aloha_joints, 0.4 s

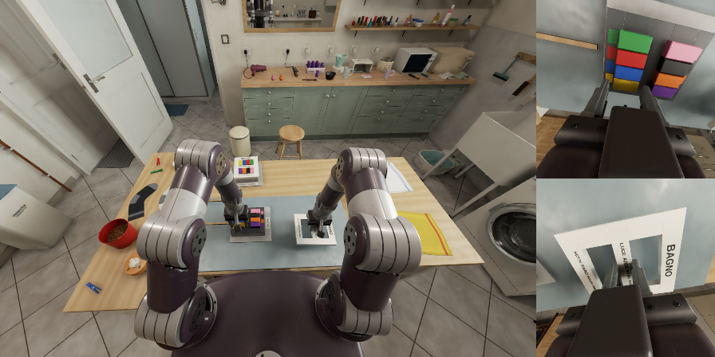R joints 7 26 46 97 0 10 -5, 376 -229 81, 0 0 -100, -4 -100 0, 24. L joints -12 39 21 108 0 12 12, 399 116 99, -1 0 -100, 1 -100 0, 56. Torso joints 785. Base. Camera 22 -4 857, 65 -2 -76, -3 -100 0
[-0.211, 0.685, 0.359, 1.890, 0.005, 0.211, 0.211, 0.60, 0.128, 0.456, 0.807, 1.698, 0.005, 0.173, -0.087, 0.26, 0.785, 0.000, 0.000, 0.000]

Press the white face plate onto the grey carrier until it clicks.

[-0.199, 0.573, 0.323, 1.944, 0.004, 0.306, 0.201, 0.60, -0.017, 0.339, 0.739, 1.757, 0.003, 0.305, -0.494, 0.14, 0.785, 0.000, 0.000, 0.000]
